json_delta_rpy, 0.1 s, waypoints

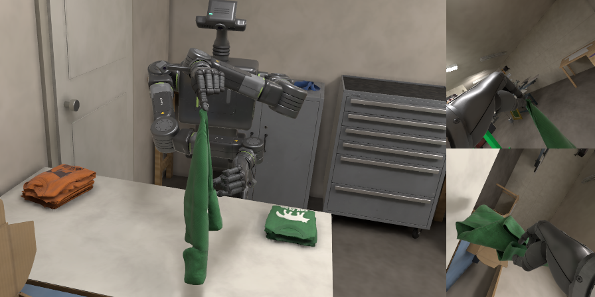R 564 76 1010, 56 -80 -20, 82 57 0, 16, tips 15 25 124, 15 68 125, 6 43 75, -10 40 66, -21 39 60. L 629 49 1271, 66 26 -71, -66 -26 -71, 0, tips 13 -41 126, 16 -52 126, 6 -45 63, -10 -43 56, -22 -41 51. Base. Camera 1689 217 1590, -92 -10 -37, -13 99 7

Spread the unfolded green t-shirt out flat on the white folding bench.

{"right": {"position": {"x": 9.2, "y": -16.2, "z": -3.2}, "rotation": {"roll": 0.1, "pitch": 0.5, "yaw": 0.1}, "thumb": {"thumb_x": 0.1, "thumb_y": 0.0, "thumb_z": 0.0}, "index": {"index_x": -0.1, "index_y": 0.2, "index_z": 0.0}, "middle": {"middle_x": -0.1, "middle_y": 0.4, "middle_z": -0.2}, "ring": {"ring_x": -0.1, "ring_y": 0.0, "ring_z": -0.8}, "little": {"little_x": -0.2, "little_y": 0.0, "little_z": -0.2}}, "left": {"position": {"x": -0.1, "y": -0.1, "z": 0.2}, "rotation": {"roll": 0.1, "pitch": 0.0, "yaw": 0.0}, "thumb": {"thumb_x": 5.7, "thumb_y": -38.5, "thumb_z": -18.9}, "index": {"index_x": 7.8, "index_y": 36.6, "index_z": -20.7}, "middle": {"middle_x": 0.0, "middle_y": 0.0, "middle_z": -0.1}, "ring": {"ring_x": -0.1, "ring_y": 0.0, "ring_z": -0.1}, "little": {"little_x": 0.4, "little_y": 0.0, "little_z": 0.5}}, "base": {"forward": -0.8, "left": 0.0, "turn_left": 0.0}}
